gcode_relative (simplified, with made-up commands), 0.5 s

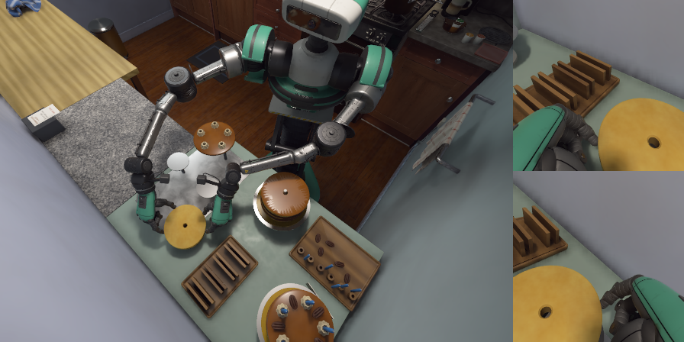R 655 -355 75, -8 34 -94, 100 -1 -8, 52, tips 15 0 124, 16 92 125, 6 43 74, -10 40 66, -21 39 60. L 620 -225 63, 18 -56 -81, -88 -47 13, 30, tips 14 -17 124, 13 -81 125, 6 -43 72, -9 -40 65, -21 -39 59. Base. Camera 824 11 887, -48 -13 -87, -28 96 1

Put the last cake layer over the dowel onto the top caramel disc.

T1 G91 G1 X-13.7 Y-25.5 Z-10.1 A4.9 B-0.5 C-6.3 S51.9
T1 M100 (thumb) -0.4 -1.9 -0.1
T1 M100 (index) -1.0 4.3 0.8
T2 G91 G1 X-0.4 Y-17.7 Z1.3 A-2.2 B-4.3 C-5.0 S28.1
T2 M100 (index) -0.5 -1.6 -0.4
